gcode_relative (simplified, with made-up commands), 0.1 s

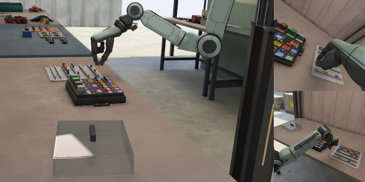R 597 -23 937, 11 2 -99, 98 15 11, 0, tips 20 49 149, 23 67 150, 8 54 76, -14 52 68. Base. Camera 464 1461 1269, -2 -96 -29, -100 1 6

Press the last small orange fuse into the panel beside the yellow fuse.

G91 G1 X-7.4 Y22.5 Z0.0
